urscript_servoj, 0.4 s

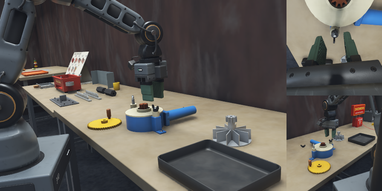R joints -12 15 107 0 58 62, 469 89 116, 0 0 -100, 76 65 0, 38. Torso joints 412. Base. Camera 353 -709 279, 10 98 -20, 99 -12 -8
servoj([-0.2140, 0.2540, 1.8718, 0.0008, 1.0175, 1.0758])
rq_move(153)
set_torso([0.412])
set_base([0.000, 0.000, 0.0000])

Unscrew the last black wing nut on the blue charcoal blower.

servoj([-0.2062, 0.2908, 1.8936, -0.0008, 0.9572, 1.0675])
